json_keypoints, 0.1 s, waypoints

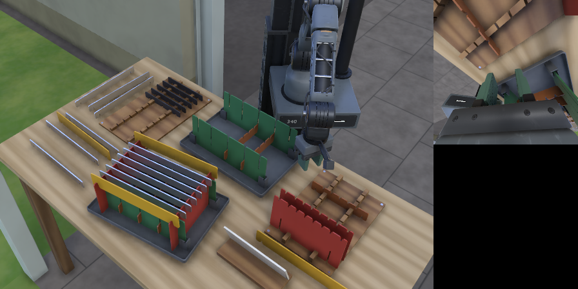R 497 -50 918, -1 0 -100, 41 -91 0, 36. Base. Camera 1446 -340 1952, -70 1 -71, 1 100 0
{"arm": {"points": [498.5, -49.4, 1038.0, 486.1, -24.3, 918.0, 508.7, -75.2, 918.0]}, "base": [0.0, 0.0, 0.000]}

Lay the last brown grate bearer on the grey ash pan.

{"arm": {"points": [539.5, -0.5, 1026.9, 520.4, 20.7, 907.0, 557.1, -21.2, 906.7]}, "base": [0.6, 0.0, -0.001]}
